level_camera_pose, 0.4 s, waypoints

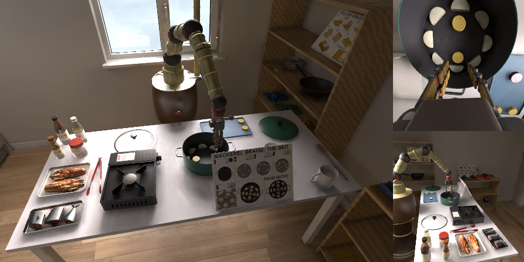R 114 891 985, 0 100 -2, -28 2 96, 51. Base. Camera 1022, 0 63 77, 100 1 0
R528723496500600498472502596051 B500500500

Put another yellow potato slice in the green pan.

R542716512500600499459501591063
